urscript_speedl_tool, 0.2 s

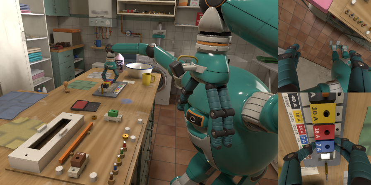R -195 423 1300, -2 100 2, -98 -3 19, 44, tips 0 -30 145, 12 31 146, -12 31 146. L 137 193 347, 0 100 0, -30 0 95, 126, tips 0 75 145, 12 -74 147, -12 -74 147. Base. Camera 485, 2 36 93, 100 -5 0

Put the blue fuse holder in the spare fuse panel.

speedl(in_tool([0.001, 0.002, -0.067, 0.00, 0.00, 0.00]), a=5) # right
rq_move(130) # right
set_thumb([0.000, -0.053, 0.000]) # right
set_index([0.000, 0.040, 0.000]) # right
set_middle([0.000, 0.040, 0.000]) # right
speedl(in_tool([0.000, 0.000, 0.000, 0.00, 0.00, 0.00]), a=5) # left
rq_move(0) # left
set_thumb([0.000, 0.000, 0.000]) # left
set_index([0.000, 0.000, 0.000]) # left
set_middle([0.000, 0.000, 0.000]) # left
set_base([0.000, 0.000, 0.00])
